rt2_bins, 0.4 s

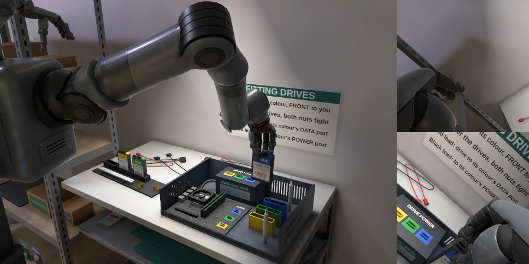R 468 -532 215, 0 0 -100, 98 -22 0, 9, tips 17 34 123, 25 60 124, 6 58 125, -13 56 121. L 485 187 565, 26 0 -97, -95 20 -26, 96, tips 17 13 122, 29 -106 123, 6 -107 125, -18 -107 121. Base. Camera -485 -655 636, 89 30 -34, 31 -95 -3

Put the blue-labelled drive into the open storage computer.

0 120 98 87 128 128 129 255 128 128 128 128 128 128 128 128 128 128 128 128 128 128 128 128 128 128 0 128 128 128 128 128 128 128 128 128 128 128 128 128 128 128
